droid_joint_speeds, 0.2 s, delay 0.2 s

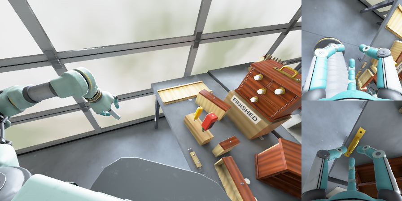R joints 77 98 -125 83 114 -52 -36, 182 -669 852, -3 2 -100, 87 50 -1, 30, tips 0 -23 147, 20 11 147, -20 11 147. L joints 60 66 -60 136 105 -104 -88, 404 268 1050, 28 -14 -95, 95 -8 29, 43, tips 0 30 147, 26 -15 147, -26 -15 147. Torso joints 476. Base. Head 13 47. Camera 101 17 1512, 66 16 -73, 23 -97 0

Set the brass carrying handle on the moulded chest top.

[-0.06, -0.07, -0.08, 0.05, -0.13, 0.24, 0.08, 0.79, 0.000, 0.000, 0.000, 0.000, 0.000, 0.000, 0.000, 0.000, 0.000, 0.00, 0.00, 0.00, 0.00, 0.00, 0.00, 0.00, 0.70, 0.000, 0.000, 0.000, 0.000, 0.000, 0.000, 0.000, 0.000, 0.000, 0.000, 0.000, 0.000, 0.00, 0.00, 0.00]
